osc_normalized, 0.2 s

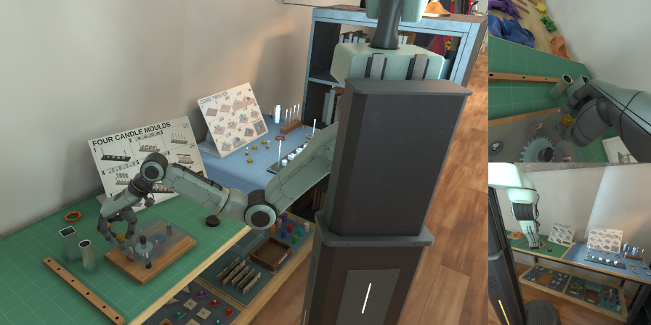R 92 685 77, 1 0 -100, -10 100 0, 27, tips 19 34 148, 31 79 150, 8 79 149, -13 49 79. Base. Camera -801 357 821, 88 -5 -47, -4 -100 3

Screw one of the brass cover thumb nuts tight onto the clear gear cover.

[0.005, -0.004, 0.001, 0.004, -0.004, 0.447, 0.53, 0.000, 0.000, 0.000, 0.000, 0.000, 0.000, 0.000, 0.000, 0.000, 0.000, 0.000, 0.000, 0.000, 0.000, 0.000]
